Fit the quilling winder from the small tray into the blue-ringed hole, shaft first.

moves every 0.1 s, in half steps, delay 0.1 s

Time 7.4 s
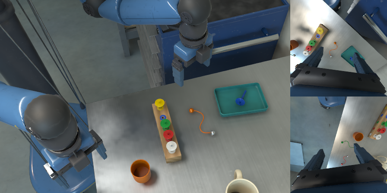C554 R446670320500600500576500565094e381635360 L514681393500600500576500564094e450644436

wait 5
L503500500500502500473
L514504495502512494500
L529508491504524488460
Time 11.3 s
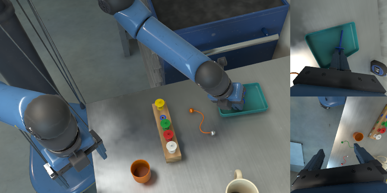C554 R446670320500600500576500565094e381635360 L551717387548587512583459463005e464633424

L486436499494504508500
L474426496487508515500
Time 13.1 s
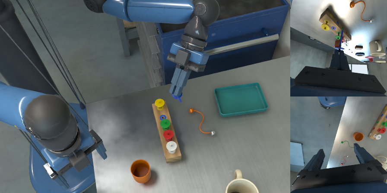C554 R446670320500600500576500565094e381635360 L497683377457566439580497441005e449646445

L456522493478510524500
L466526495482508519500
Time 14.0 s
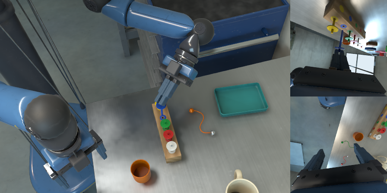C554 R446670320500600500576500565094e381635360 L489691376445551434577500436005e449646445

L500502500
L502506501
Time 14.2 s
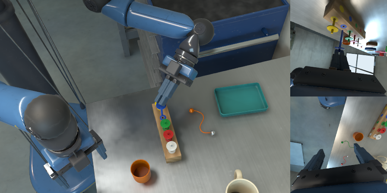C554 R446670320500600500576500565094e381635360 L489691376445551434577500436005e449646445

L502508501
L502508501
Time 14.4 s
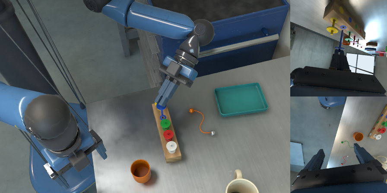C554 R446670320500600500576500565094e381635360 L489692376445551434577500436005e449646445

L500510500
L500510500
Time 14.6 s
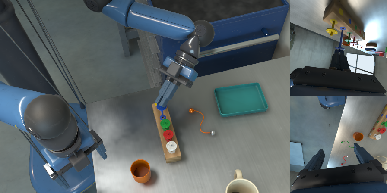C554 R446670320500600500576500565094e381635360 L489693376445551434577500436005e449646445

L500510500
L500510500
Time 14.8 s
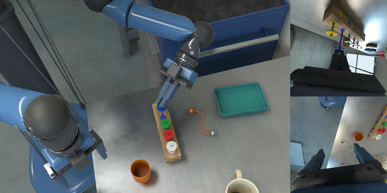C554 R446670320500600500576500565094e381635360 L489694376445551434577500436005e450646445

L500510500
L500510500
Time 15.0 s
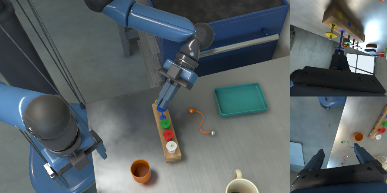C554 R446670320500600500576500565094e381635360 L489696376445551434577500436005e450646444

L500510500
L499510502
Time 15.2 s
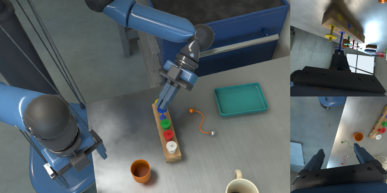C554 R446670320500600500576500565094e381635360 L489697376445551434577500436005e450646444

L500510500
L500510500
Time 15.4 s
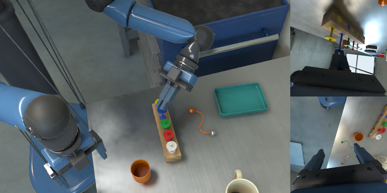C554 R446670320500600500576500565094e381635360 L489698376445551434577500436005e451645444

L500510500
L499510502
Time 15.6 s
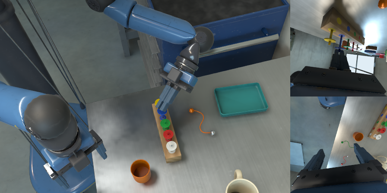C554 R446670320500600500576500565094e381635360 L489699376445551434577500436005e451645444

L499510502
L500510500
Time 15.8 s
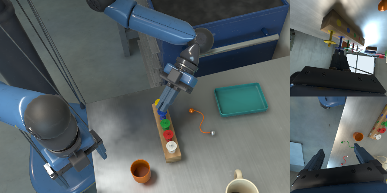C554 R446670320500600500576500565094e381635360 L489700376445551434577500436005e451645444

L500510500
L500510500500500500511
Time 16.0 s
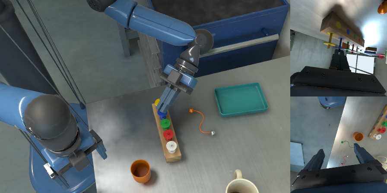C554 R446670320500600500576500565094e381635360 L489702376445551434577500436005e452645444

hold
L500500500
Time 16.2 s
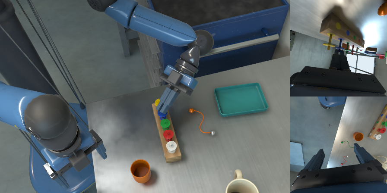C554 R446670320500600500576500565094e381635360 L489702376445551433577500436005e452645444

hold
hold
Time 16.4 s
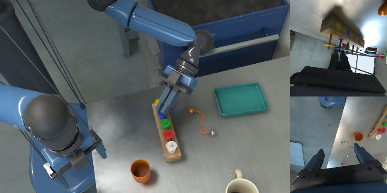C554 R446670320500600500576500565094e381635360 L489702376445551433577500436015e452645444

L500498500
hold
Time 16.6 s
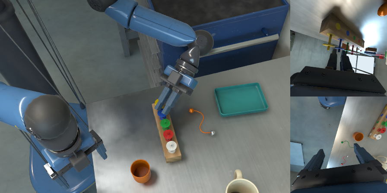C554 R446670320500600500576500565094e381636360 L490702376445551434577500436016e452645444

hold
L502490504
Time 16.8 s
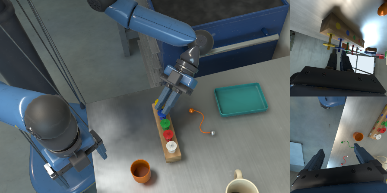C554 R446670320500600500576500565094e381635360 L489702376445551434577500436016e452645444

L504480508500500500507
L511464513
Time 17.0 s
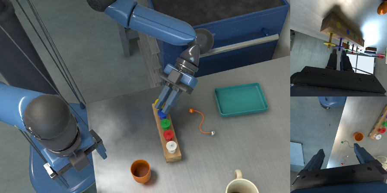C554 R446670320500600500576500565094e381635360 L490700376445551434577500436016e452645444

L516448519500500500514
L520436524
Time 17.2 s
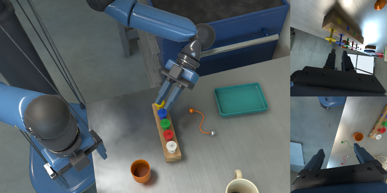C554 R446670320500600500576500565094e381635360 L491696378445551434577500436029e451645445

L518434526
L515444521
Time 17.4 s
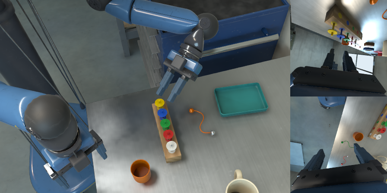C554 R446670320500600500576500565094e381635360 L493689381446551433577500437030e451646446

L512460514
L505480506
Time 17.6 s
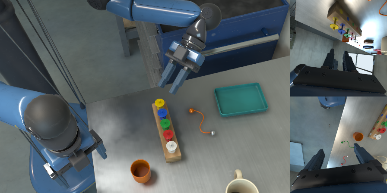C554 R446670320500600500576500565094e381635360 L495682383446551434577500437030e451646447

L502494501
hold
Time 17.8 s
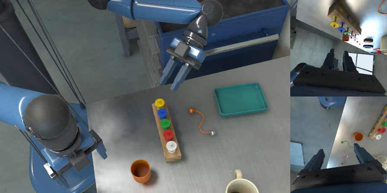C554 R446670320500600500576500565094e381635360 L495682383445551434577500436030e452645447

hold
hold
